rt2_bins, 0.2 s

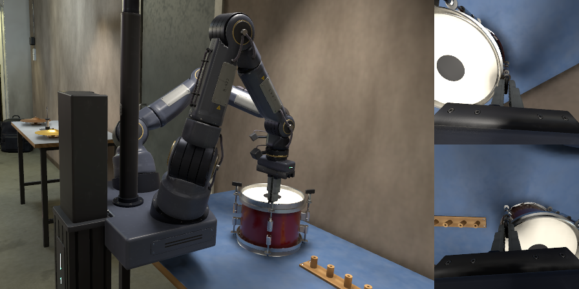R 347 -219 205, 0 0 -100, -12 99 0, 6. L 521 -45 204, 0 0 -100, 63 78 0, 8. Base. Camera -455 -999 575, 58 79 -19, 81 -59 6

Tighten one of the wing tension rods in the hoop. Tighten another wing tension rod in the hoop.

0 128 128 128 128 128 128 155 128 128 128 128 128 128 154 128 128 128
